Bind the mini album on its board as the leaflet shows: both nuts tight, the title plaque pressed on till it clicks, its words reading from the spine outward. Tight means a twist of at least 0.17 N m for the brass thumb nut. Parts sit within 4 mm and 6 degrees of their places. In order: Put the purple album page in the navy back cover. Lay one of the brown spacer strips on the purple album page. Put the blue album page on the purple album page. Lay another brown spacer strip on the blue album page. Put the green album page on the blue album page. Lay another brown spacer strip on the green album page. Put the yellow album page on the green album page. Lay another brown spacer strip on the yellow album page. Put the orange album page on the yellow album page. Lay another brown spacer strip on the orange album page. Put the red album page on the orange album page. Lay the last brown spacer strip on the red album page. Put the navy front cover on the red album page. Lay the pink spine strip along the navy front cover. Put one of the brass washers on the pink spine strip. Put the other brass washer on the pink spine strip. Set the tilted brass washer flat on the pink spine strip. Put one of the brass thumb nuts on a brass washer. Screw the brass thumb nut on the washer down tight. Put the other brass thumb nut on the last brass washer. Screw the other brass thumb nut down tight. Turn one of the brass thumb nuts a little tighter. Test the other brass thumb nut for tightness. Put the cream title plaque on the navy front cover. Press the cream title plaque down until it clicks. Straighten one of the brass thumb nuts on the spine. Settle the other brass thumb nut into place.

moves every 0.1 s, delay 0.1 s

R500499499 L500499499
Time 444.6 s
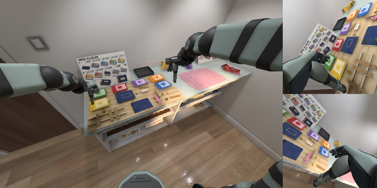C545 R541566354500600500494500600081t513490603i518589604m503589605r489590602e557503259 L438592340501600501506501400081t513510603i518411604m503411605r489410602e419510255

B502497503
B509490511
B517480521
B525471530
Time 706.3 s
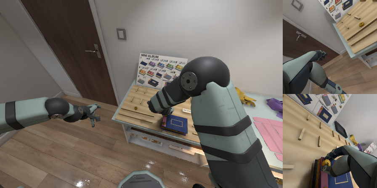C545 R543634339500600501579499561016t512523604i521550605m505554605r492536547e535528291 L435622326500600500507500400081t513525594i518396595m504395596r489395593e390542262

R503500498499518500500
R504500497499530500500
R504500497499538500500t508525490i497489496
R503501497499527500500
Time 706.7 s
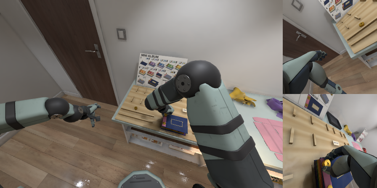C545 R543634339500600500594500533015t510523604i521549605m505554605r492536547e534530293 L435622326500600500507500400081t513525594i518396595m504395596r489395593e390542262

R503501497
R503500497500502500500
Rt511526490
hold
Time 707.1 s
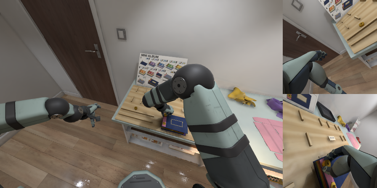C545 R543635339500600501599500517015t510523604i521548605m505553605r492536547e533533295 L435622326500600500507500400081t513525594i518396595m504395596r489395593e390542262

R503500497499502500500
R502500497499508500500
R502500497499516500500
R502500498499524500500
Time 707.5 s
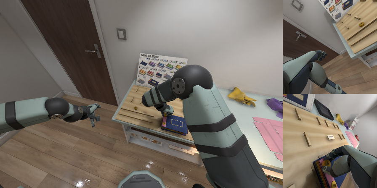C545 R543635339500600500600500509015t511523604i521549605m505553605r492536547e533534295 L435622326500600500507500400081t513525594i518396595m504395596r489395593e390542262

R502500498499528500500
R502500497500519500500t512526490
R502500497500507500500
hold
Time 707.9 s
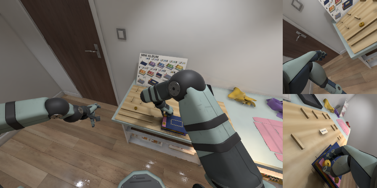C545 R543635338500600501598500480015t510523604i521548605m505553605r492536547e532539298 L435622325500600500507500400081t513525594i518396595m504395596r489395593e390542262

hold
R502500496499500500500t510520493i498492497m499490495
R501500495499498501500t500506499i499498500m500496499
R500500495499497501500t492496501i501502501m500501501
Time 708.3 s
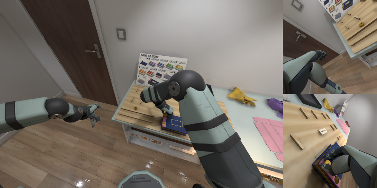C545 R543634338501600501598499479011t520526604i520547604m505553604r492536547e532539298 L435622325500600500507500400081t513525594i518396595m504395596r489395593e390542262

Ri500503500
Rt492498500m500502500
R500500496499501500500t494499499i500502500
Rt495498499i500503500m500504500
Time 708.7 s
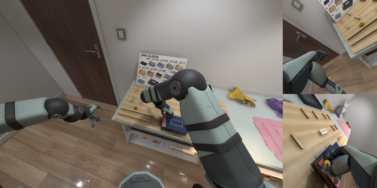C545 R543634338500600500598500481020t514520605i521551605m505554605r492536547e532538298 L435622325500600500507500400081t513525594i518396595m504395596r489395593e390542262

Rt497496499i500509500m500507500r500499502
Rt500494499i499513499m500507500r500499504
Rt501497500i499509500r500499504
Rt502500500m500502500r500499505
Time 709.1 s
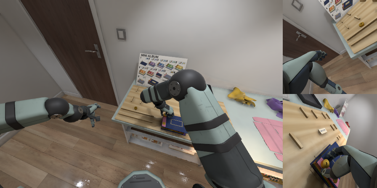C545 R543634338501600500598499480033t510515604i521561605m505561605r492535550e532539298 L435622326500600500507500400081t513525594i518396595m504395596r489395593e390542262

Rr500499504
R500497499t501500500i500501500m500502500r500499504
R500491499
R498488500500497500500t501499500m500501500
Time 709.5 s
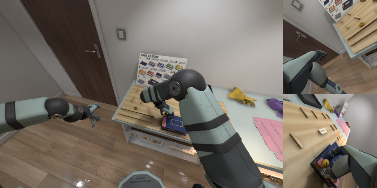C545 R543634338501600500598499481034t512516604i520563605m505562605r492534554e532539298 L435622326500600500507500400081t513525594i518396595m504395596r489395593e390542262

R495491502500490501500
R491495504500482501500
R486498506500474500500e495495494
R483500508501468500500e499496496
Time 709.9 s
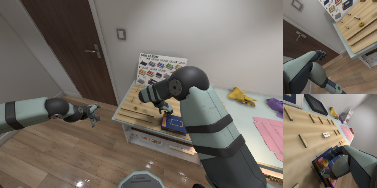C545 R539630339500600500600500501036t513515604i520564605m505564605r492533555e530535295 L435622326500600500507500400081t513525594i518396595m504395596r489395593e390542262

R482501509501466500500e504496499
R481500509500465500500e503495499
R480501510500465501500
R480501510500465501500
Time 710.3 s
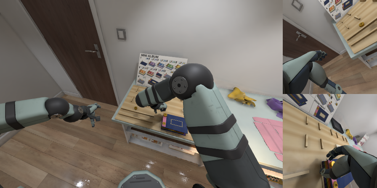C545 R530631344501600500586500551036t513515604i520564605m505564605r492533555e531533294 L435622326500600500507500400081t513525594i518396595m504395596r489395593e390542262

R480501509500465501500
R481501509501465501500
R481501509501465500500
R481500509500465500500
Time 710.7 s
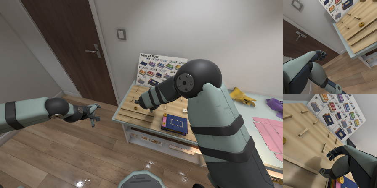C545 R521632348500600500547500588036t513515604i520564605m505564605r492533555e533529292 L435622326500600500507500400081t513525594i518396595m504395596r489395593e390542262

R480501509500465501500
R480501510500465501500
R481501510500464501500
R481500509500464501500
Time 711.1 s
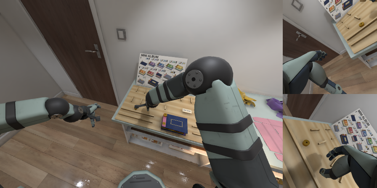C545 R513632352501600500502500600036t513515604i520564605m505564605r492533555e538528293 L435622326500600500507500400081t513525594i518396595m504395596r489395593e390542262

R481500509500465501500
R481501509500465500500
R481501509501464500500
R480501509501465501500
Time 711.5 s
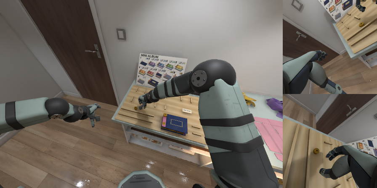C545 R504633357501600500450501587036t513515604i520564605m505564605r492533555e544532297 L435622326500600500507500400081t513525594i518396595m504395596r489395593e390542262

R481501509500466501500
R484501508500469500500
R487500506500475500500
R490500504500482501500
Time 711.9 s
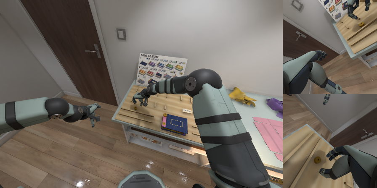C545 R494633361501600500412500547036t513515604i520564605m505564605r492533555e546541302 L435622326500600500507500400081t513525594i518396595m504395596r489395593e390542262

R494500502500489501500
R497499501500493500500
R499499500500495500500
R499499500
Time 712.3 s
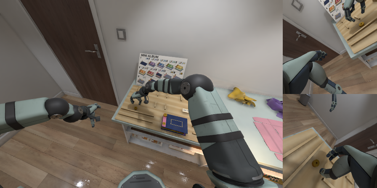C545 R492633363500600500405500531036t513515604i520564605m505564605r492533555e545547305 L435622326500600500507500400081t513525594i518396595m504395596r489395593e390542262

R500500500500499500500
R500500499500499500500
hold
R501499499500499501500
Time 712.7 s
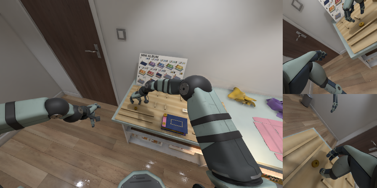C545 R491634363500600500404500529036t513515604i520564605m505564605r492533555e545548305 L435622326500600500507500400081t513525594i518396595m504395596r489395593e390542262

hold
hold
hold
hold
R500504497
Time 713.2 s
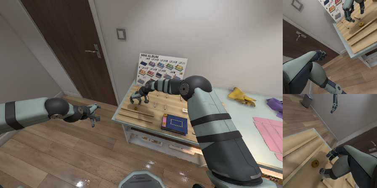C545 R491634363500600500404500528036t513515604i520564605m505564605r492533555e545549306 L435622326500600500507500400081t513525594i518396595m504395596r489395593e390542262

R499510495
R498517494
R499521494501500499500
R500519496
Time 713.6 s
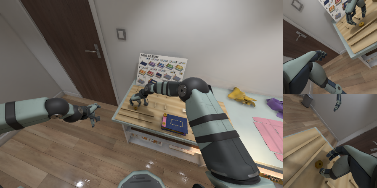C545 R490639361500600500404500528036t513515604i520564605m505564605r492533555e544551306 L435622326500600500507500400081t513525594i518396595m504395596r489395593e390542262

R500514498
R501507499
R501501499
hold
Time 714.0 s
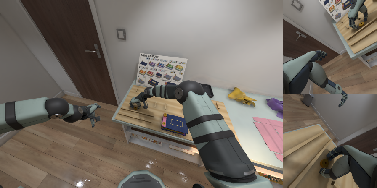C545 R490645361501600501404500528036t513515604i520564605m505564605r492533555e543555307 L435622326500600500507500400081t513525594i518396595m504395596r489395593e390542262

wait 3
R501501499
R501502499
R501503499
R501503499
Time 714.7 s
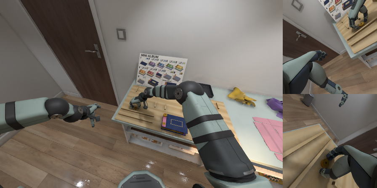C545 R490646361501600501404500528036t513515604i520564605m505564605r492533555e543555307 L435622326500600500507500400081t513525594i518396595m504395596r489395593e390542262

R501503499
R501499499
hold
hold
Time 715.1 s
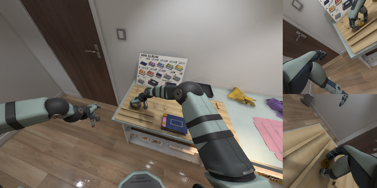C545 R490646361501600501404500528036t513515604i520564605m505563605r492533555e543556308 L435622326500600500507500400081t513525594i518396595m504395596r489395593e390542262

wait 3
Rt500503500i500498500m500497500
Rt500505500i500496500m500495500
hold
Rt500504500i500496500m500495500
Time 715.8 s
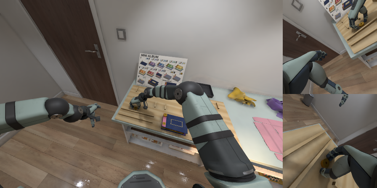C545 R490646361501600501404500528032t513517604i520562605m505561605r492533555e543556307 L435622326500600500507500400081t513525594i518396595m504395596r489395593e390542262

R501499498t500503500i500496500m500495500
Rt500503500
R501499499t500503500i500496500m500495500
Rt500504500i500496500m500495500
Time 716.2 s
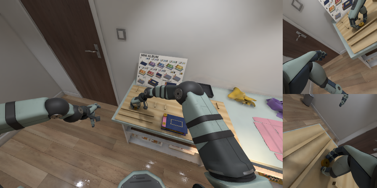C545 R490646361501600501404500528024t513520604i520558605m505556605r492533555e543555307 L435622326500600500507500400081t513525594i518396595m504395596r489395593e390542262

R501499499t500504500m500495500
Rt500499500m501500500
Rt500504499i499499500m500499499
R501497499t500509498i499498499m500497498r500500498
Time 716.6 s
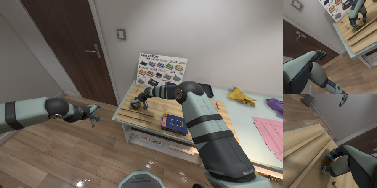C545 R490646361501600501404500528019t513522605i520554605m505552606r492533555e543555307 L435622326500600500507500400081t513525594i518396595m504395596r489395593e390542262

R501493499
R501485499i500496499m500496499r500500497
R501474499
R503466497r500500498
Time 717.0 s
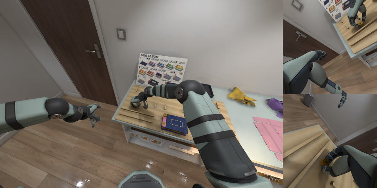C545 R490643361501600501404500528017t513524604i520555605m506552605r492533553e543553307 L435622326500600500507500400081t513525594i518396595m504395596r489395593e390542262

R509463493i499496499m499495498r500500498
R518468485t501508498r500500498
R530482476
R538493470499500501500r500500498
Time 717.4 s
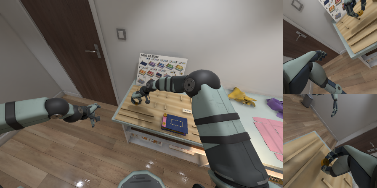C545 R493629359501600501404500528017t513523604i520554605m505552605r492534551e547540302 L435622326500600500507500400081t513525594i518396595m504395596r489395593e390542262

R542498468
R543500467
R544501466m500496499r500501498
R542501467
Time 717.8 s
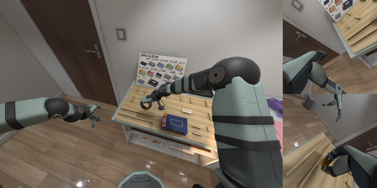C545 R511627345500600500404500528017t513523604i520555605m505551605r492534549e557529296 L435622326500600500507500400081t513525594i518396595m504395596r489395593e390542262

R541500468
R537500471
R530501477t500508498r500501499
R521500483
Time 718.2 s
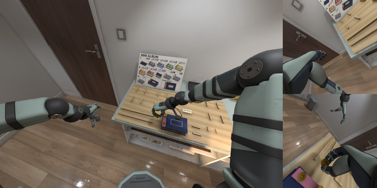C545 R529627331499600500404499528017t513523604i520555605m505551605r492534547e567523289 L435622326500600500507500400081t513525594i518396595m504395596r489395593e389542262

R514500489
R509500493
R506500495
R504499496
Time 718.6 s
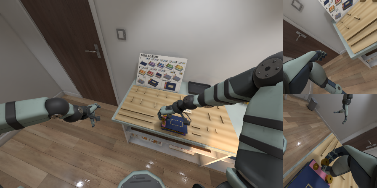C545 R536627326500600500404500528017t513523604i520555605m505551605r492535547e572521287 L434622326500600500507500400081t513525594i518396595m504395596r489395593e389542262

R503499497
hold
R501500498
hold
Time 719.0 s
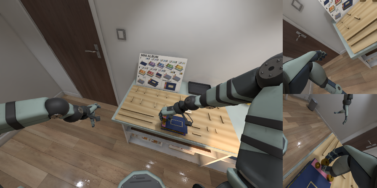C545 R537627325500600500404500528017t513523604i520555605m505551605r492535547e572521286 L435622326500600500507500400081t513525594i518396595m504395596r489395593e389542262

R501499499
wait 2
R501503499
R502507498
R502508498
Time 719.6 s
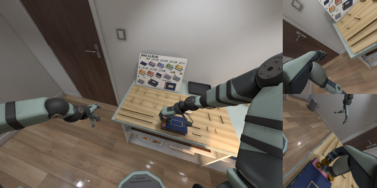C545 R537628325500600500404500528017t513523604i520555605m505551605r492535547e573521287 L435622326500600500507500400081t513525594i518396595m504395596r489395593e389542262

R502508498
R501506498
R500504499t499507498m500496498r499501500
R500503499
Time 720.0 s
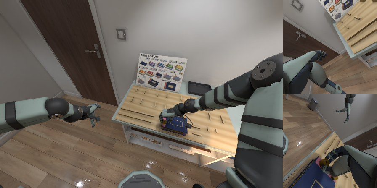C545 R538632324500600500404500528017t513523604i520555605m505551605r492535547e573524289 L435622326500600500507500400081t513525594i518396595m504395596r489395593e389542262

R501503499
R501503499
R500503499
hold
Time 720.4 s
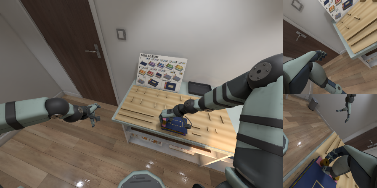C545 R538633324500600500404500528017t512524604i520554605m505551605r491536547e573525290 L435622326500600500507500400081t513525594i518396595m504395596r489395593e389542262

R501500499
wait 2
R501500499500508500500t501512497i499494499m500494498
R502500499500518500500t502515496i499492498m500493497
R502500498500534500500t502516496
